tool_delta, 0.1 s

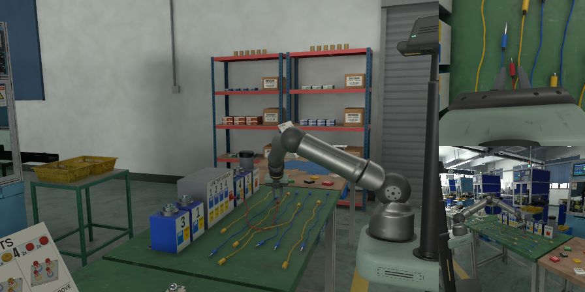R 274 543 1900, 9 91 41, 98 0 -22, 24. Base. Camera 587, 0 15 99, 100 3 0

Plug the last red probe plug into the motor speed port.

R495499515500500500498 B500500500
